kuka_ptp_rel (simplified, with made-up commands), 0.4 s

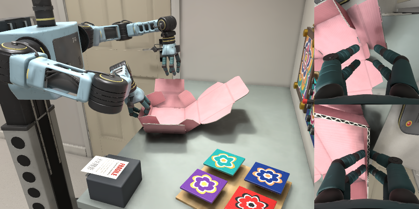R joints 74 11 -98 113 -129 79 103, 353 88 52, 29 21 -93, -95 -3 -30, 0, tips 18 -8 129, 19 6 129, -19 7 129, -19 -7 129. L joints 79 69 -71 109 -93 93 110, 468 307 177, 10 -5 -99, 31 95 -2, 27, tips 19 22 131, 19 -22 131, -19 -22 131, -19 22 131. Torso joints 696. Base. Camera 549 -852 517, -13 91 -40, 99 12 -5

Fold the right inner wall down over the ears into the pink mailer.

R: PTP_REL {A1 -0.01, A2 0.01, A3 -0.01, A4 0.08, A5 -0.05, A6 0.04, A7 0.07}
L: PTP_REL {A1 2.74, A2 -26.33, A3 -6.85, A4 -36.14, A5 -3.29, A6 10.97, A7 -16.60}
L: GRIP(27.4)
